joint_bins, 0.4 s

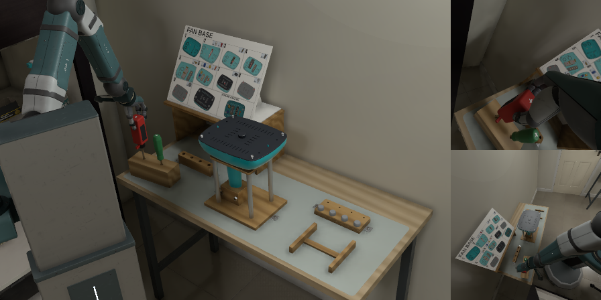R joints 45 35 123 -15 0, 427 -346 230, 0 0 -100, 71 -71 0, 37, tips 15 20 124, 21 73 125, 4 70 125. Torso joints 716. Base. Camera -1278 78 1194, 77 -34 -54, -45 -89 -7

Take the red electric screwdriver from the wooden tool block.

128 105 130 149 128 59 128 128 128 128 128 128 128 128 128 128 128 128 128
